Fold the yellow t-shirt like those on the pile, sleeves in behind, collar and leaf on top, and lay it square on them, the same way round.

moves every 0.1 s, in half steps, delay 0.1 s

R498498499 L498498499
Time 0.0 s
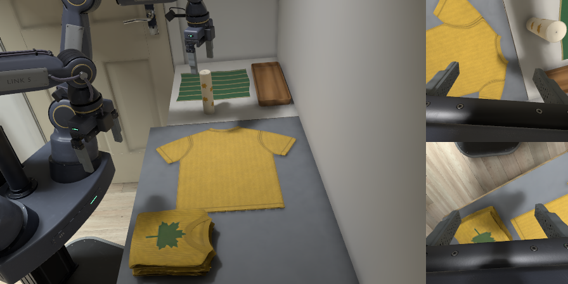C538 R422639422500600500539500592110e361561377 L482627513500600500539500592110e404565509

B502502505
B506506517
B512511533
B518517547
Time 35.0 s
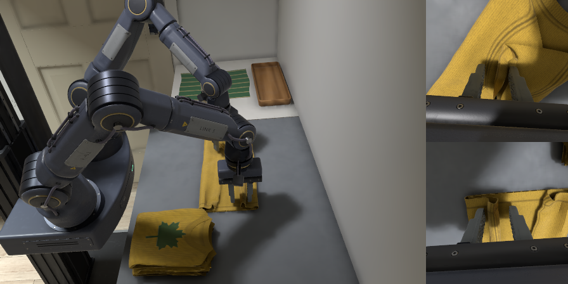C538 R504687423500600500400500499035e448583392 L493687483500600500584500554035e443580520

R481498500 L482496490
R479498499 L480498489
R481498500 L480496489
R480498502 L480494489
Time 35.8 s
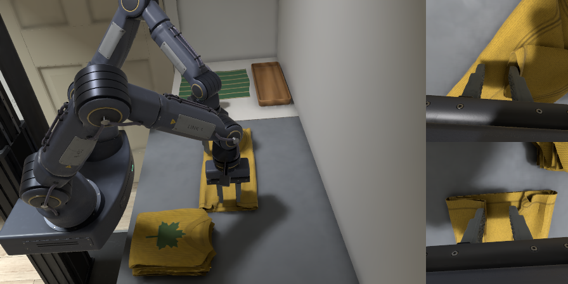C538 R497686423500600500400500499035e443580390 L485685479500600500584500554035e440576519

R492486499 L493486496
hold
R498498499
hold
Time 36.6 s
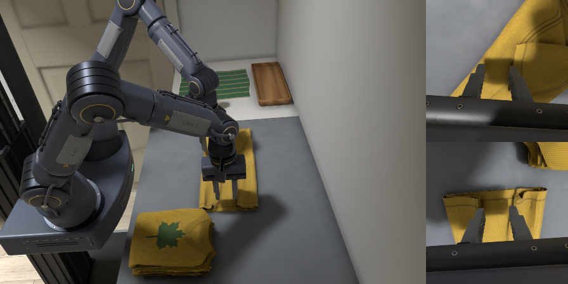C538 R495683423500600500400500501035e441578390 L484682477500600500585500552035e438575519

R496496501503512499500 L506492487500516500500
R494496500503516497500 L508492484500520500500
R491494501503520497500 L511490480500524500500
R491494501504524495500 L512488477501528498500
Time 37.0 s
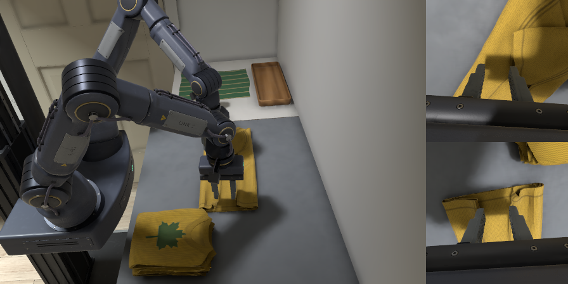C538 R494683423502600502401502512035e440577390 L486680474500600500592500540035e440576518

R491494501504526495500 L514490475501530498500
R491494501504528495500 L514490471500532500500
R491494501504530495500 L516490470500534500500
R492494499506530496500 L516490470500534500500
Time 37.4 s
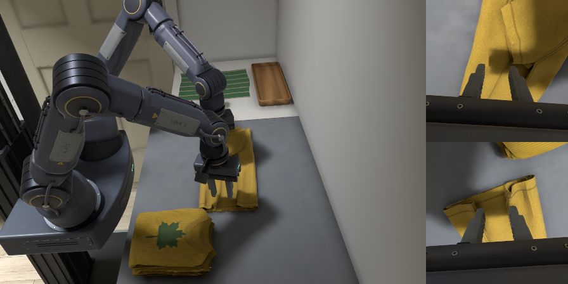C538 R492682423506600504405505532035e436574390 L490678468500600500598500518035e443578516

R489496501506530496500 L514492469500536500500
R489496501504530495500 L514496469500536500500
R489496501504530495500 L514498469500536500500
R491496501506530496500 L517498468500536500500
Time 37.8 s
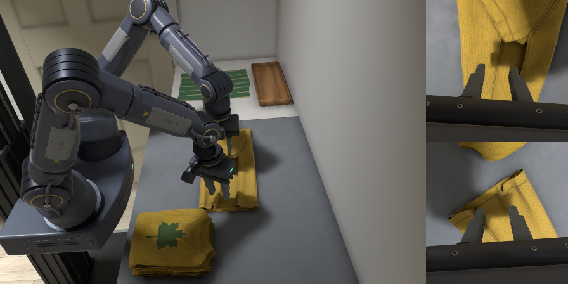C538 R490681423511599506416506553035e433572390 L494677461500600500600500490035e447582513

R492498499506532496500 L517498468500536500500
R489498501504532495500 L517500468498536499500
R489498501504530495500 L517500468500534500500
R491498501506530496500 L517500468501534498500
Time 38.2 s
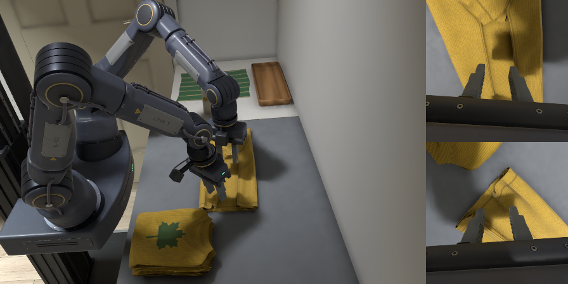C538 R489681423516599506431507572035e429569392 L498677454500600500593500463035e452586510

R492498499506530496500 L517500468501536498500
R491498501504530495500 L517500468500536500500
R491498501504530495500 L517500468498534499500
R492498499506530496500 L517502468498534499500
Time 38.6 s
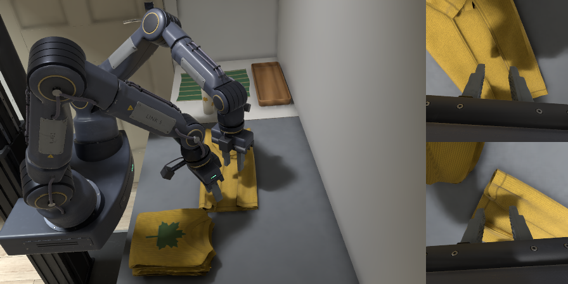C538 R487681423521598506450506587035e426567394 L502677446500600500580500440035e456591504

R492500499504530495500 L514500469500534500500
R490502499504530495500 L513500466500536500500
R491500501504530495500 L513502468500536500500
R492502499506530496500 L511502468500536500500
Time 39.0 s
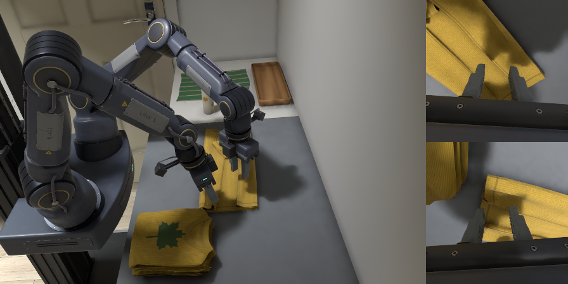C538 R485681423526597504472504596035e424566397 L506678439500600500560500420035e459597499

R492504499506530496500 L508502469501534498500e513528479
R490504499504530495500 L507504471501534498500e511528478
R489504501504528495500 L506508470498536499500
R489504501503516497500 L503510472498534499500
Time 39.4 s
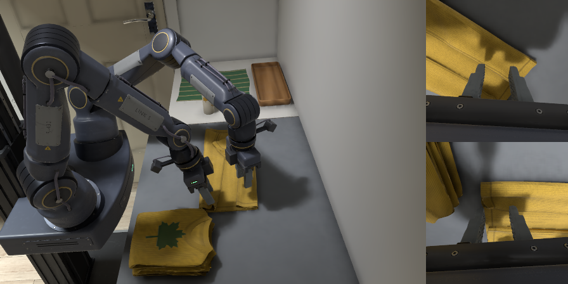C538 R484682423530595501494501600035e422564402 L508679432500600501537501407035e462603494

R491504501 L503514472500532500500
R492506499 L504516476500528500500
R494506500 L502516480500524500500
R493504502 L501512484500520500500
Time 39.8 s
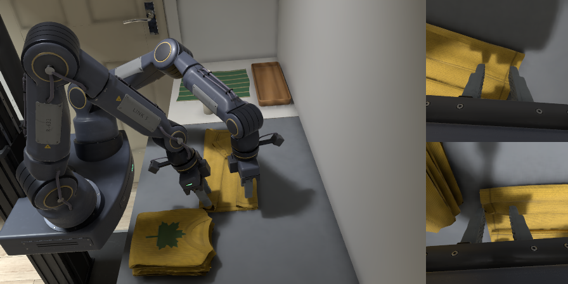C538 R482683422531595501499500600035e421564405 L509682426500600500515500401035e463608488

R493502502 L499512485500518500500
L499508489498514499500
R497500501 L500506494498508499500
R497500501 L501502498501504498500
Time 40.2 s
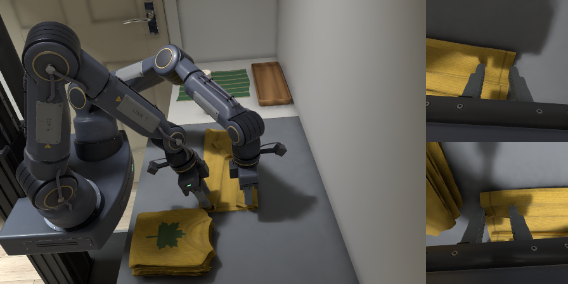C538 R482684423531595501499500600035e421564405 L509685423499600500502500400035e464611485

hold
L497498501500500500500
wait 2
L497498501
hold
L497498503
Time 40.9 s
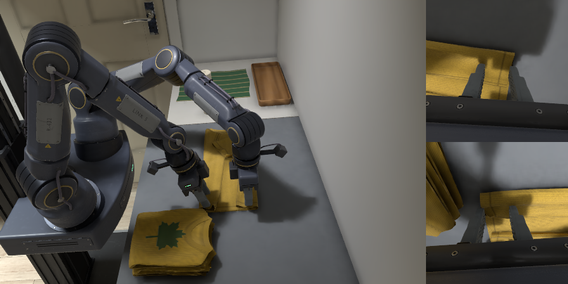C538 R481684423531595501499500600035e421564405 L510685423500600501501501400035e464612484

hold
L497498501
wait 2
R499502502 L499502502
R501510504 L499510504
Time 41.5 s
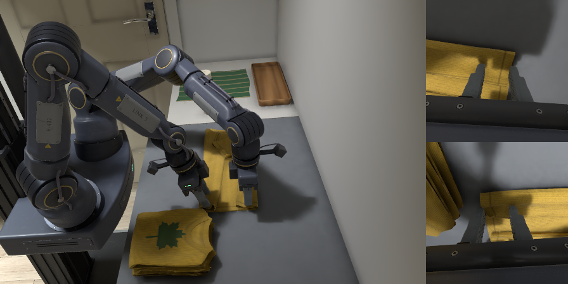C538 R482684423531595501499500600035e421564405 L509685423500600501501501400035e463612485

R503516505 L499516504
R505516504 L497518503
R504514501 L497516501
R502512501 L498514499
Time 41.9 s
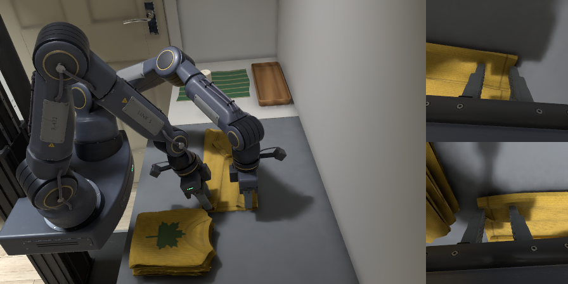C538 R483688423531595501499500600035e424565408 L509689424500600501501501400035e464613485

R502510501 L497512501
R502508501 L497512501
L497510501
R500504500 L497506501
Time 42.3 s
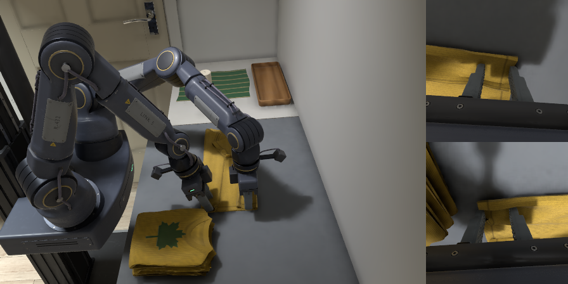C538 R483689423531595500499500600035e427566409 L509690423500600500501500400035e464613485

hold
R498502499
L497504501
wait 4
R498504499
R499504502
R499502504 L497504503
R498504506500500500494 L498504506500500500494
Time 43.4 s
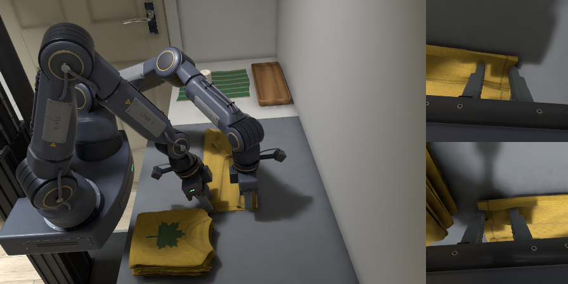C538 R483689423531595501499500600035e427566409 L509690423500600500501500400035e464613485

R498504506 L497504508
R498502506500500500490 L497504508500500500490
R498502506 L497504508
R496504505500500500490 L497504508502500501490
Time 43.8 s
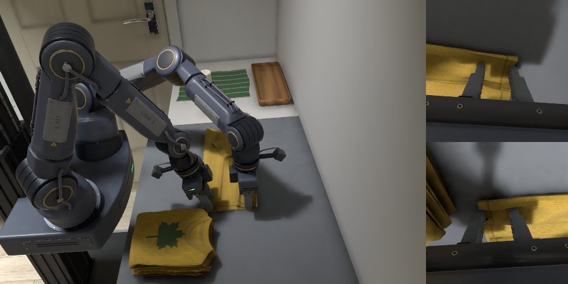C538 R483689424531595500499500600029e426566410 L509690424500600500501500400031e464613486

R496504505 L498506506
R496504505500500500496 L498506506500500500493
R498504506 L497504508
R498504506500500500495 L497504508500500500495
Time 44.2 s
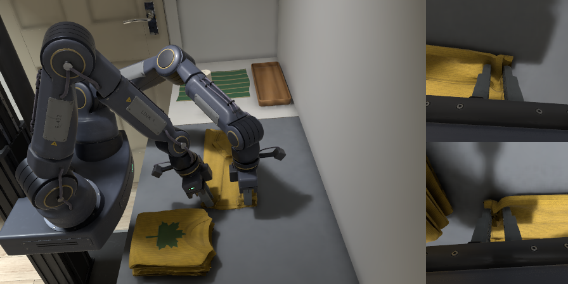C538 R483689425531595500499500600016e426566411 L509690425500600500501500400016e464612487

R497502508 L497506508
R496504505499500502496 L498504506502500501496
R496504505 L499504508
R497502503500500500497 L498506506500500500497
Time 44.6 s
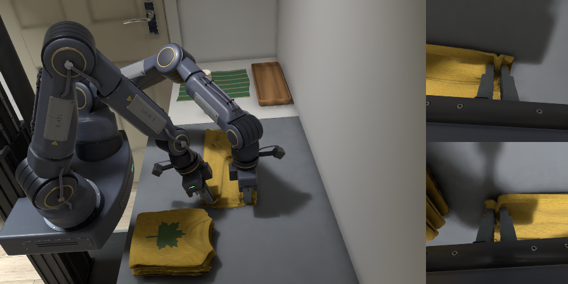C538 R483689426531595500499500600008e427567412 L509690426500600500501500400008e464612488

R497504503 L498504506
hold
hold
hold
R497504501500500500490
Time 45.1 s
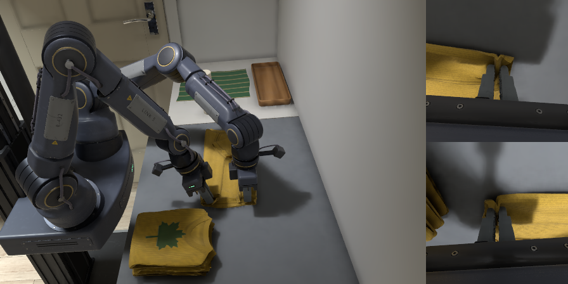C538 R483689427531595500499500600005e426567412 L509690427500600500501500400007e465612488

L497506501
hold
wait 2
R497498503 L498500506
R497490508 L499492510
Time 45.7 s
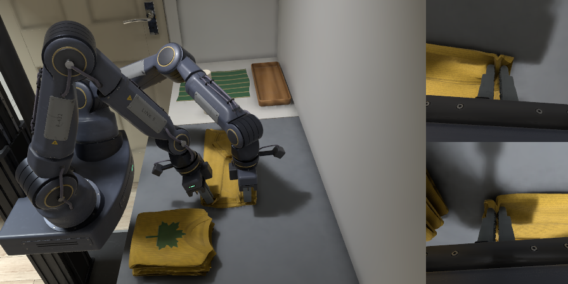C538 R483689427531595500499500600004e426567413 L509690427500600500501500400007e465612488

R498484512 L498486512
R498478514 L498478514
R499476516 L499474515
R500474519 L499474516
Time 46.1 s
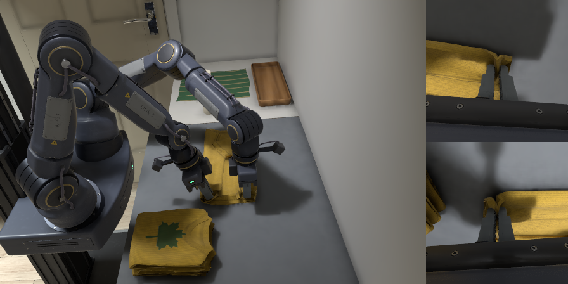C538 R483686429531595500499500600004e424565412 L509687429500600500501500400007e464610490

R499470521 L499470521
R497470522 L499468523
R498468525 L499466523
R500466525 L500466525
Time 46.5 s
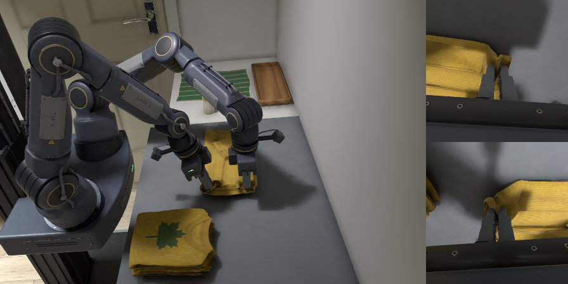C538 R483680433531595500499500600004e420564411 L510681433500600500501500400007e463605494

R499466527 L499466527497500501500
R501466530 L499466529
R500466532499498502500 L501466530498498499500
R500468532 L499466529498498499500
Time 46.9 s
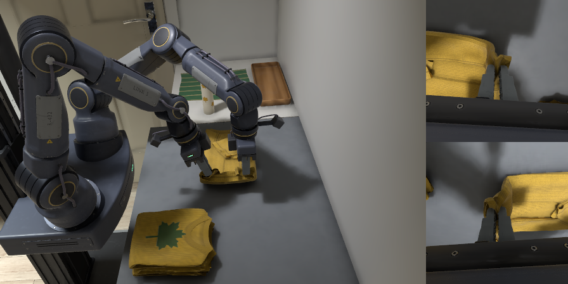C538 R484673439531595500499500600004e417562410 L510673439499600499501499400007e462601500

R500470532 L500468532498500499500
R499468534 L499468534498500499500
R499470534 L499470534497500501500
R499472535 L499472534497500501500
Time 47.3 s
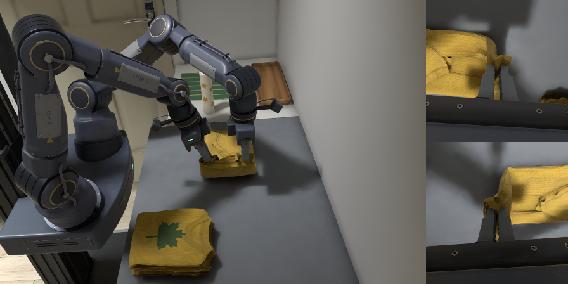C538 R484666446530595500498501600004e415562411 L510666446500600497502497400007e459596506

R501472536500498500500 L501472536498498499500
R500470538 L500470538498498499500
R499470542 L500468540
R500470544 L499468542497500501500
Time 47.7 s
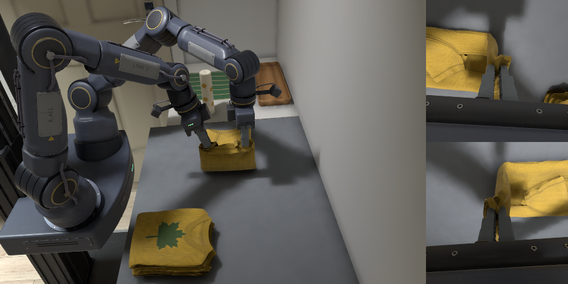C538 R484659454530595500497501600004e414562413 L510660454500600496503496400007e457593513

R500470546 L500468544497500501500
R501470549500498500500 L501470549498498499500
R500490551 L501492549498498499500
R500514551 L500514551498500499500
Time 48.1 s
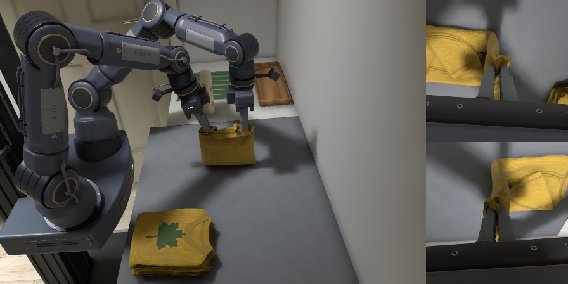C538 R485653464530595500497501600004e414562418 L511654464500600494503494400007e453589520

R501524549 L501524549497500501500
R500522544501498498500 L501520542
R500522540 L500520540498500499500
R498522537 L498522537498498499500
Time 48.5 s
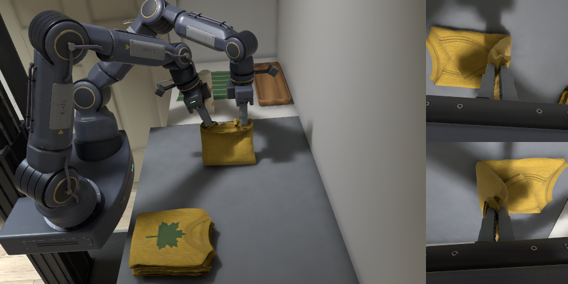C538 R485657475530595500496501600004e417565426 L511658474499600492504492400007e451589528

R499520535500500500500 L499522535498498499500e496510530
R499522535 L501520534498500499500
R499524534500498500500 L499522534498500499500
R498522531 L498522531498498499500
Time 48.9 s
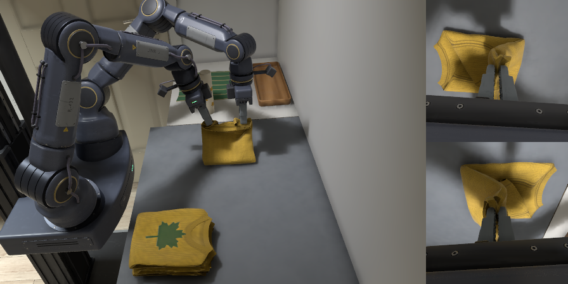C538 R485662484530595500496501600004e420568434 L511663483500600490505490401007e450591534

R498522531 L499524529498498499500
R498526531 L501526530498500499500
R499528527 L499526527497500501500
R499528527500498500500 L499528527
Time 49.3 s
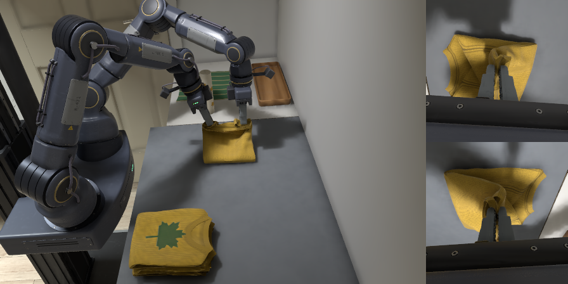C538 R485668491530595500495501600004e422572441 L512668490500599489505489401007e448592539

R500528525 L500528525498498499500
R499528523 L498528525
R497526522 L499526521498500499500
R499524521 L500524519
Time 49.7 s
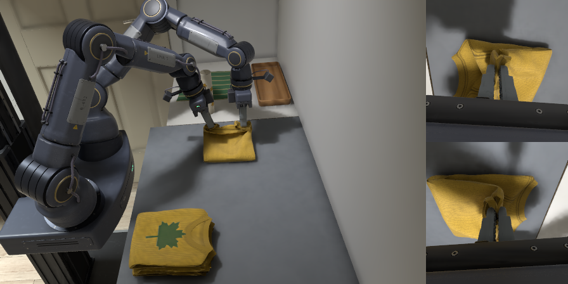C538 R485675497530595500494502600004e424576447 L512675496500599487506487401007e448594543

R501522517 L499522516
R499522515 L499522516
R498518514 L499518515
R498516512 L498516512
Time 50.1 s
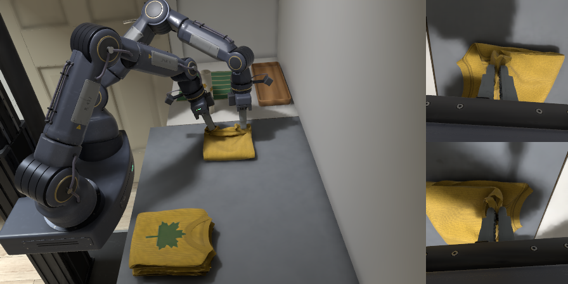C538 R486680501530595500494502600004e425580452 L512681500500599486506486401007e448596545

R499512510 L497512509
R497510508 L498508506
L499504502
R498500499
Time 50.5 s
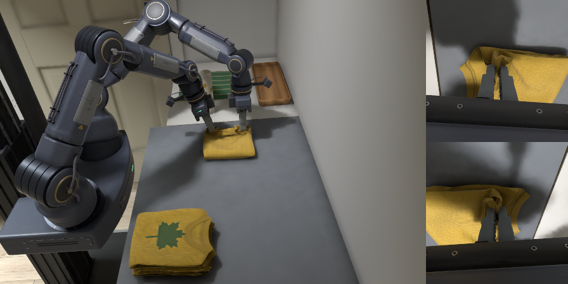C538 R486683504530595500494502600004e426583454 L512684503500599486506486401007e448598547

hold
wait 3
R499500497 L499498496
hold
hold
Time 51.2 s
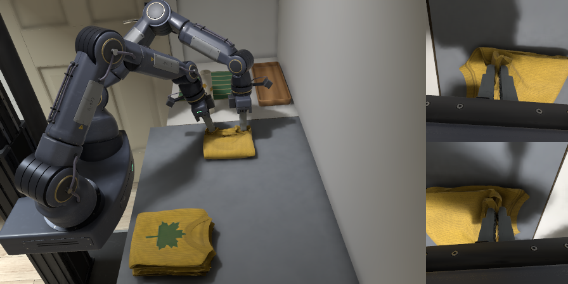C538 R486684504530595500494502600004e426583454 L512684502500599486506486401007e449598547

R497498497
hold
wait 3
R499498502 L499498502506500500500
R499498504500500500510 L498498506511500499506
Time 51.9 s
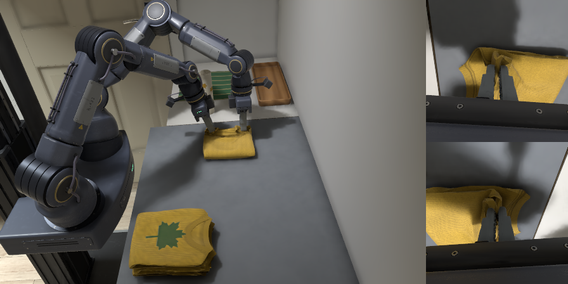C538 R486684504530595500494502600004e426583454 L512684503500599487506487401007e449598547

R498498506500500500506 L497496508511500499500
R498498506500500500512 L497496509513500500511
R498498506 L497496508513500498500
R498498506501500498509 L498496506511500497515
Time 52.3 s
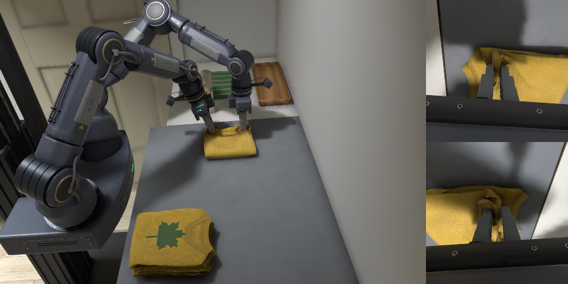C538 R486684506530595500494502600014e426583455 L512684504500600496506496400015e449596544

R496498505 L498498506506498500500
R498498506500500500518 L499498504502500501506
R498498506 L499500504
R499498504500500500506 L499498504500500500505
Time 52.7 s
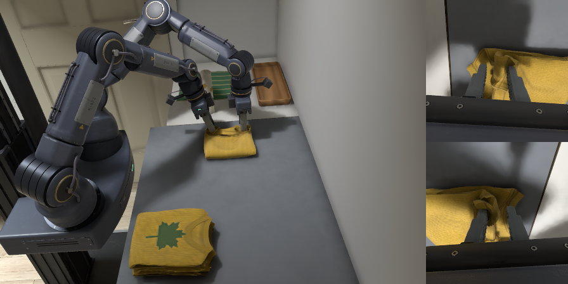C538 R485684507531595500494502600029e426584456 L512684506500600500506500400029e449595542

R497498501
L498498499
hold
hold
R497492501 L499494504
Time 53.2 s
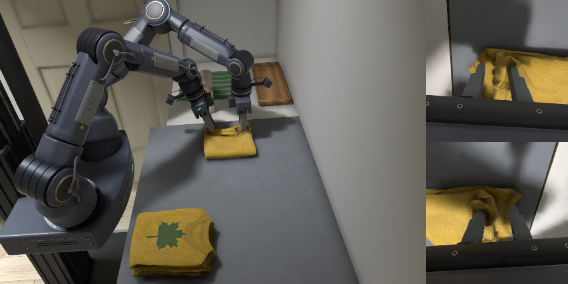C538 R485684508531595500494502600035e426584457 L512684507500600500506500400034e449595543

R494486504 L499488508498500499500
R492482506 L498482512496500499500
R491478503 L498478512496502501500
R492474499 L500476506494502500500
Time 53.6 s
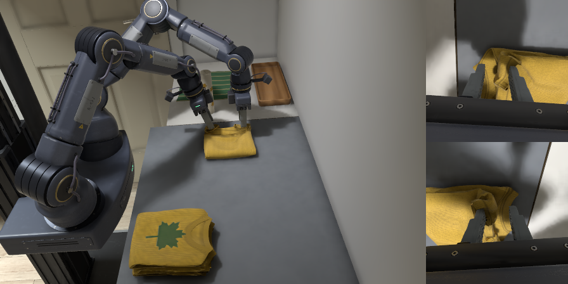C538 R484681509531595500494502600035e425584456 L512681509500600498506498400034e448595544

R496474494 L501472496494502500500
R497476482 L502472482494502500500
R496478467 L502474467492502499500
R497482457 L501480458492502499500
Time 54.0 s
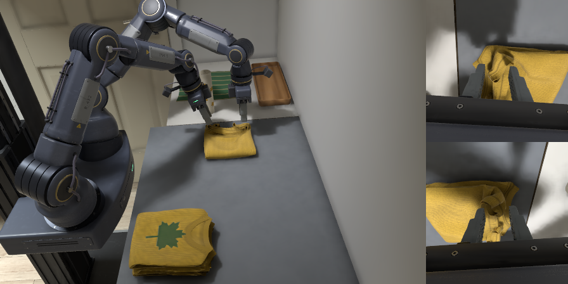C538 R484675507531595500494502600035e423581454 L513675507500600493504493400034e446594545

R498486455500500500507 L500486456492502499507
R500490456 L500494456492502499500
R499496458 L500500456494500500500
R499500458 L500502456498500499500
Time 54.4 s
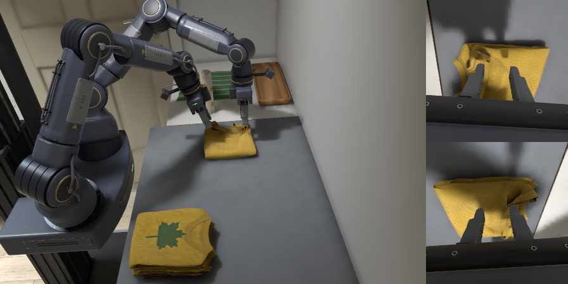C538 R484673497531595500494502600042e422576447 L513673498500599486503486401041e447594544

R500502456 L499502458504502499500
R500502456 L499504460508502501500
R500504456501502503500 L499504460509500499500
R499506458501504504500 L500504460509500499500
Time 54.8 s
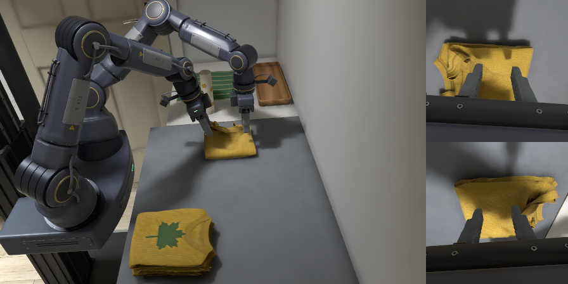C538 R484674488530595500494502600042e422573442 L513674489500599490502490401041e451595538

R500506462501504504500 L498506461508502501500
R499506464 L499508464508502501500
R499508464501502503500 L499510466509500499500
R502514469501502504500 L497514470509500499500
